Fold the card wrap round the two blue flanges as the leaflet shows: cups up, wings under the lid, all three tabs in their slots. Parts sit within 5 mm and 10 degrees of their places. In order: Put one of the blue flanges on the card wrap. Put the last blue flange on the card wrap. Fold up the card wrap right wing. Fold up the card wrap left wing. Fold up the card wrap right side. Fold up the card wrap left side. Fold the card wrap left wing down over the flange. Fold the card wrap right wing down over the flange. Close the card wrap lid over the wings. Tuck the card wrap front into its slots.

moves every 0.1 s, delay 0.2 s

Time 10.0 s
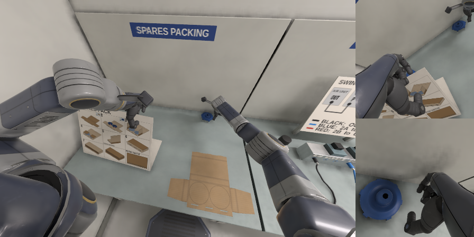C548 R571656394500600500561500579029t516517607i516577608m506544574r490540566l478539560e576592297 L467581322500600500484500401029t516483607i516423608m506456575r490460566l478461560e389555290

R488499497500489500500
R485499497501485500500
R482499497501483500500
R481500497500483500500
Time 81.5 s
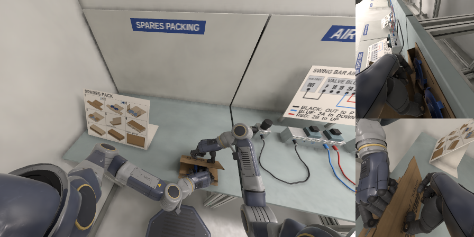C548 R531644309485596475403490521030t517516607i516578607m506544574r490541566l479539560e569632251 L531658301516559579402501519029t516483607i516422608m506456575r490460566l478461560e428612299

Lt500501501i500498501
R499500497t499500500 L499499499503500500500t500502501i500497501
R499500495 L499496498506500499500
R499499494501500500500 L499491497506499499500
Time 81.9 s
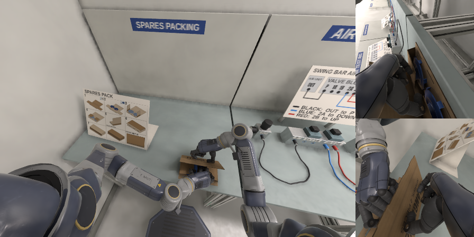C548 R531645308485596475403490521029t516517607i516578607m506544574r490541566l479539560e569632251 L531657301516557580402501520030t516484607i516421609m506456575r490460566l478461560e428612298

R499499494502500500500 L499489494504499499500
R499500495502500499500 L498490486501500500500
R499502495502500499500t501499500 L496492478497500501500i500501500
R498505492503500500500 L493495469492500501500i500502499
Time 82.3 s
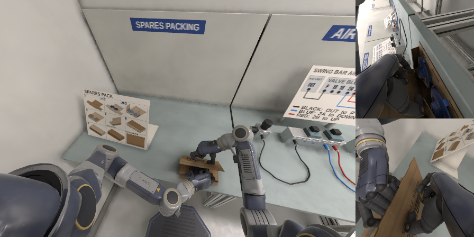C548 R530645306486596477403490521029t515517607i516578607m506544574r490541566l479539560e567632248 L530653298517553583402501519032t516485608i516419609m506456575r490460566l478461560e428613297

R498508489505500500500 L491498464488500502500
R498512487506500499500 L492500469486500503500
R497515487506500498500 L494502477485500503500
R498517489506500499500t501500500 L496503489485500503500
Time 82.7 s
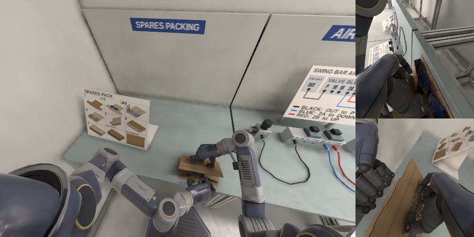C548 R530647304486597483403489520029t515516607i516578607m506544574r490541566l479539560e565634244 L527652286515564575402501519032t516485608i516421608m506456575r490460566l478461560e429615295

R499517492505500499500t501500500 L497502497486500503500
R499516495504500499500 L498501501488500502500
R500513498504500499500 L498500501489500502500
R500508498t501500500
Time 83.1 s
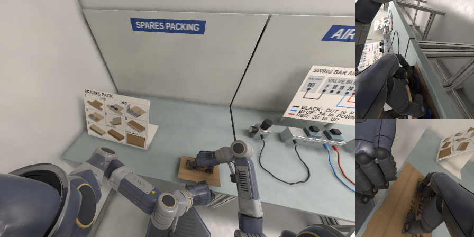C548 R529655300488599490402490519029t516516607i516578607m506544574r490541566l479539560e559635234 L526654281512579560402501519032t516485608i516421608m506456575r490460566l478461560e427615296

L500499500498500500500
L500500500
hold
L500500500
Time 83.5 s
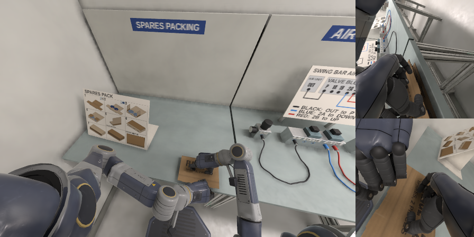C548 R529657300489599493402490519029t516517607i516578607m506544574r490541566l479539560e557635231 L525654282511584553402501519032t516485608i516421608m506456575r490460566l478461560e425612297

L501500505
L501501510
Rt500499500 L501503512
L502505513
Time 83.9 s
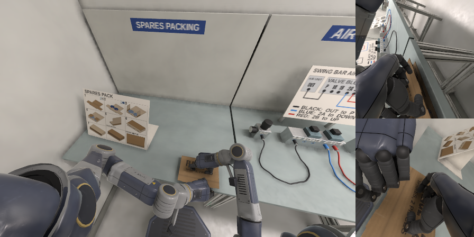C548 R529657300489599493402490519029t516517607i516578607m506544574r490541566l479539560e557635231 L525655284511584553402501519032t516485608i516421608m506456575r490460566l478461560e425611298

L502506508
R500501499 L501507502
L500507499
R500501501 L499506499
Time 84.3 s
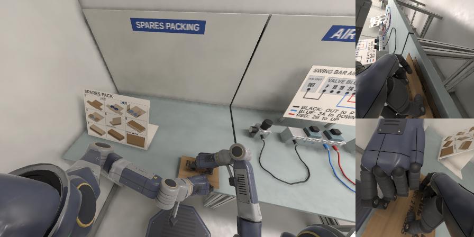C548 R529657300489599493402491519029t516517607i516578607m506544574r490541566l479539560e557635231 L526657288511584553402501519032t516485608i516421608m506456575r490460566l478461560e424610299

R502498510498501501500 L499504499
R504495521494501501500 L500503499t501500500
R504495532491500500500
R503498537489499498500e532487553
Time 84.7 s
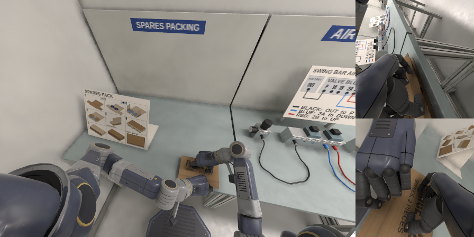C548 R530656305488599489402491520030t516516607i516578607m506544574r490541566l479539560e561635238 L526659288511584553402501519031t515485607i516421608m506456575r490460566l478461560e424611299

R503502535488499497500
R504507529489499497500 Lt502500500
R503511517492499499500
R502515506495500501500 Lt502500501
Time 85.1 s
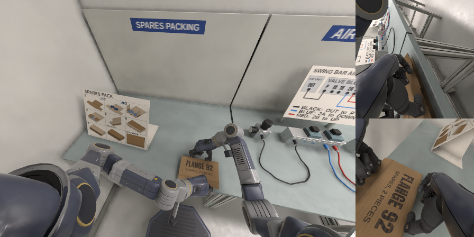C548 R532658319493595471402498519030t516516607i516578607m506544574r490541566l479539560e572628259 L526659287511584553402501519031t515485607i516421608m506456575r490460566l478461560e424611298

R500515499
R500511496
R499507494
R499503495
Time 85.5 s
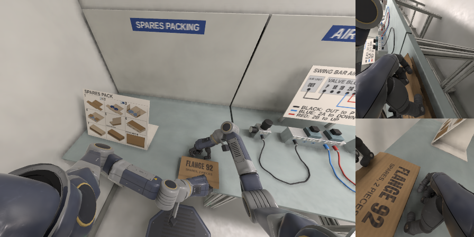C548 R532664320492594467402498519030t516516607i516578607m506544574r490541566l479539560e572628261 L526659287511584553402501519031t515485608i516421608m506456575r490460566l478461560e424611298

R500500497 L500503500t502500500
R500499498 L500506500
L500507500t503500500
L500507500
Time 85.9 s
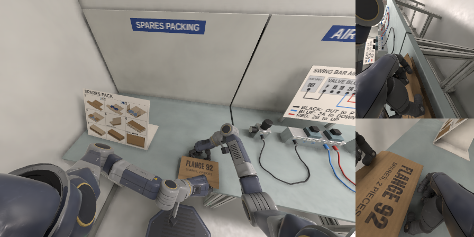C548 R532665319492594467402498519030t516516607i516578607m506544574r490541566l479539560e572628259 L526660288511584553402501519031t516485607i516421608m506456575r490460566l478461560e424611298

L500507501t502501501
L500507502
L500506503
L500505504
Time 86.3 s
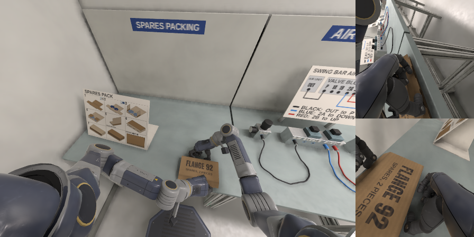C548 R532665319492594467402498519030t516516607i516578607m506544574r490541566l479539560e572628259 L526662288511584553402501519030t516484607i516421608m506456575r490460566l478461560e424611298

L500504505t501502501
L500503506
L501502508t500502501
Rt500501500 L501502508
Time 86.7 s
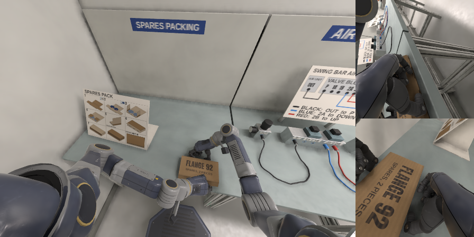C548 R532664319492594467402498519030t516516607i516578607m506544574r490541566l479539560e572628259 L526663290511584553402501519031t518485607i516422608m506456575r490460566l478461560e424611298

L500502507t499501501
L500501508
L500501508t498501501
Ri500499500 L500501508i499499501
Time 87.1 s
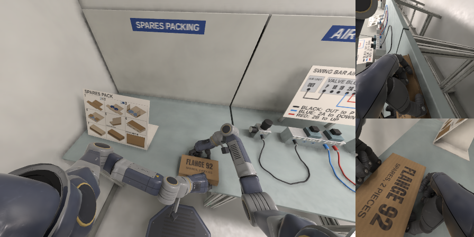C548 R532664319492594467402498519029t514517607i516578607m506544574r490541566l479539560e572628260 L527663292512584553402501519031t518485608i516422608m506456575r490460566l478461560e424610299

Rt502499500 L500501506t497501500
Rt503499500 Li499498501
Li499498501
Lt498500500
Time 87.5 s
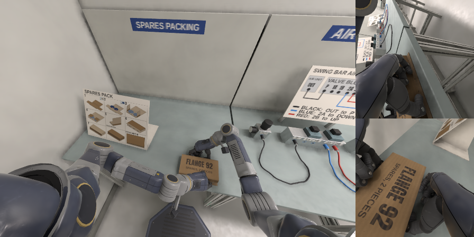C548 R532664319492594467402498519029t515517607i516577607m506544574r490541566l479539560e572628259 L527664293512584553402502519031t516486608i516422608m506456575r490460566l478461560e424609299

Rt503499500
Rt504499500
R500500499 L499500502
R501497504 L498497496t497500500
R503492509 L497493490i499498501
R507482508t501500500 L494483488t500499500
R510472504t498500500 L490473493t502500500i500501500
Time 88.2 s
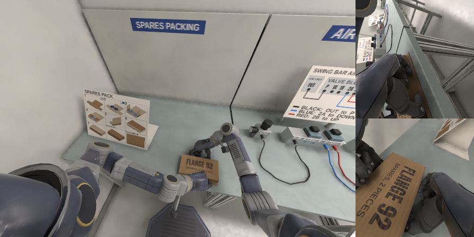C548 R532664320492594467402498519029t518516607i516577607m506544574r490541566l479539560e572627262 L526663292512584553402501519032t514485608i515420609m506456575r490460566l478461560e423610298

R512465501 L487465497t502500500
R513462500 L486462498i500501499
R512467499 L487467498
R509475499e510493507 L490475499
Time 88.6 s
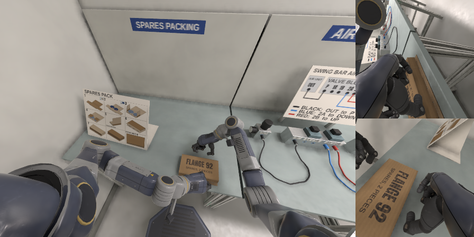C548 R537651323492594467402498519029t517516607i516577607m506544574r490541566l479539560e575625266 L522650289512584553402502519031t515485608i516421609m506456575r490460566l478461560e420604301

R505487499e509495504 L495486499
L499496499500500500500
L500500499
R499499499
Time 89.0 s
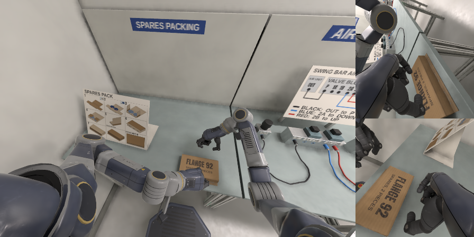C548 R540642322492594467402498519029t516516607i516577607m506544574r490541566l479539560e578623267 L518641289512584553402501519031t516485608i516421608m506456575r490460566l478461560e418601303

hold
hold
hold
hold
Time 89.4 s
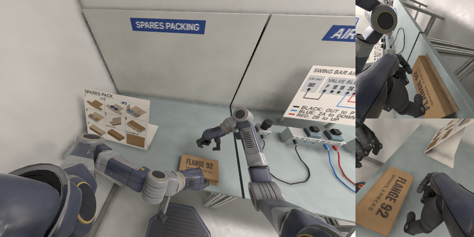C548 R540642322492594467402498519029t516516607i516577607m506544574r490541566l479539560e578623267 L518641289512584553402502519031t516485608i516421608m506456575r490460566l478461560e418601303

hold
hold
hold
hold
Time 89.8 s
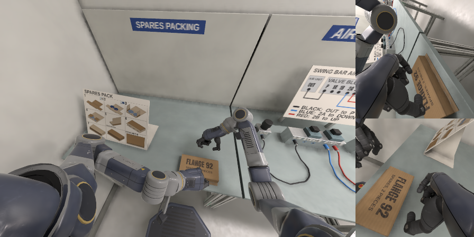C548 R540642322492594467402498519029t516516607i516577607m506544574r490541566l479539560e578623267 L518641289512584553402502519031t516485608i516421608m506456575r490460566l478461560e418601303

hold
hold
hold
hold
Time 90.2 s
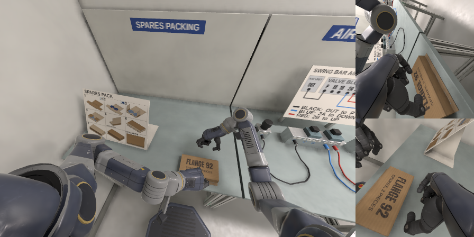C548 R540642322492594467402498519029t516516607i516577607m506544574r490541566l479539560e578623267 L518641289512584553402502519031t516485608i516421608m506456575r490460566l478461560e418601303

done
